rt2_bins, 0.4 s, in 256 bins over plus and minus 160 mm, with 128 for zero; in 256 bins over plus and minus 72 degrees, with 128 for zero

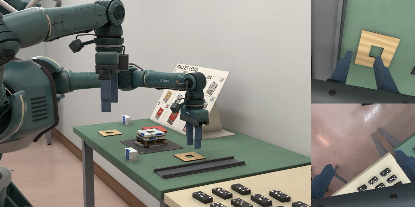R 354 -221 272, 0 0 -100, 0 100 0, 110. L 571 189 58, 0 0 -100, -47 88 0, 40. Base. Camera 508 -1239 456, -5 98 -18, 100 5 0

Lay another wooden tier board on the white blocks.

0 128 128 128 128 128 128 0 128 128 124 128 128 128 163 128 128 128
